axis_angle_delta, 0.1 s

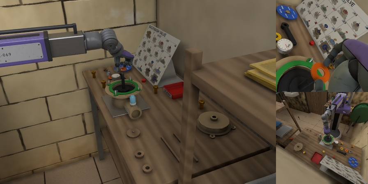R 718 -76 192, 0 9 -100, 92 40 3, 11, tips 18 26 105, 18 71 105, 7 32 70, -8 29 65, -17 31 57. Base. Camera 170 -1062 694, 47 73 -49, 83 -56 -4

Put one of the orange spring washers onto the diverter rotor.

position: 0.0 0.0 1.2; rotation: 0.71 0.50 0.50 0.1; gripper: 0.0; thumb: 0.0 0.7 -0.2; index: 0.1 -0.6 -0.2; middle: 0.0 0.0 0.1; ring: 0.0 0.1 -0.1; little: 0.1 0.0 0.1
base: 0.0 0.0 0.0
